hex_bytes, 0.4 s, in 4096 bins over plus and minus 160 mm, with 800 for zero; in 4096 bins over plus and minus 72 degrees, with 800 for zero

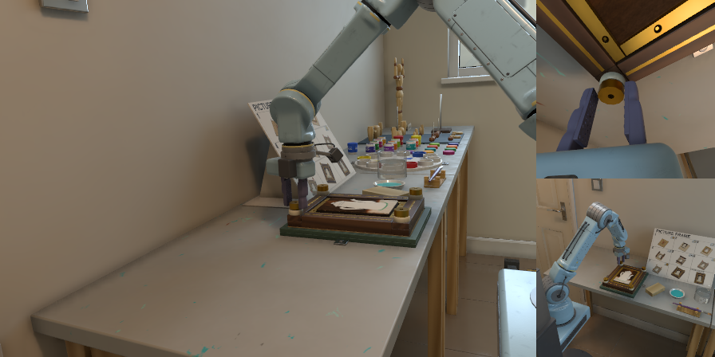R 49 236 880, 0 100 0, 67 0 -74, 32. Base. Camera 304, -1 20 98, 100 7 0

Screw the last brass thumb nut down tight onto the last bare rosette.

88E7C47F67F68042D78D9800800800
